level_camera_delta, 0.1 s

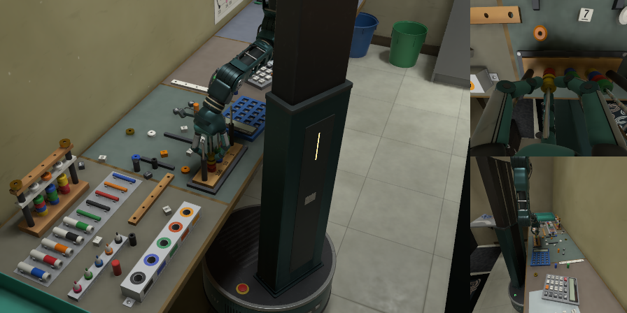R -69 921 1136, 0 100 -4, 81 2 58, 23, tips 0 -19 151, 17 10 151, -17 10 151. Base. Camera 1008, 0 63 77, 100 0 0

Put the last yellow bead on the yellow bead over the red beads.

R500500500500500500501t500498500i501500500m500500500 B500500500
